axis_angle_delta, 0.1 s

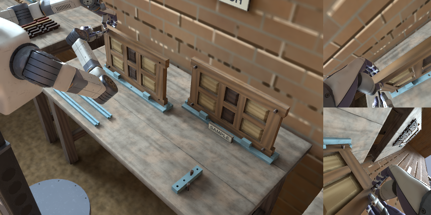R 656 85 266, 97 -23 -12, 15 89 -43, 6, tips 15 34 124, 24 53 125, 7 58 125, -10 43 56, -22 42 51. L 702 53 284, -3 -1 -100, -97 24 3, 21, tips 16 -28 124, 21 -64 125, 5 -64 126, -12 -64 122, -28 -63 110. Base. Camera -447 -1008 1098, 63 40 -66, 55 -84 1

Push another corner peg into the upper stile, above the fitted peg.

right position: 0.0 0.0 0.0; rotation: 0.15 0.98 -0.12 0.4; gripper: 1.5; thumb: 0.0 -0.4 0.0; index: 0.0 0.7 0.0; middle: 0.0 0.5 0.0; ring: 0.0 0.0 0.1; little: 0.1 0.0 0.1
left position: 0.0 0.0 -0.1; rotation: -0.04 0.41 0.91 0.4; gripper: 0.6; thumb: 0.1 -1.5 -0.5; index: 0.0 0.7 -0.1; middle: 0.0 0.6 -0.2; ring: 0.0 0.3 -0.1; little: 0.1 0.4 -0.1
base: 0.0 0.0 0.0
